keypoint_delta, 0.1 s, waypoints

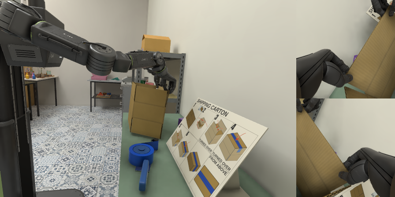R 119 130 877, 8 100 4, 85 -9 51, 0, tips 15 33 103, 19 45 106, 4 41 104, -9 37 101, -23 40 92. L 86 127 1086, 9 100 -3, -97 9 22, 0, tips 14 -30 104, 17 -42 106, 6 -39 103, -10 -36 101, -24 -40 92. Base. Camera 1165, 1 20 98, 100 -6 0

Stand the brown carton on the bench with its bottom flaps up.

R500504502500500500500500500t500499500i499500500m500501500r500501500l500501500 L500508504500500500500500500t500501500i500499500m501499500r500499500l500499500 B500500500
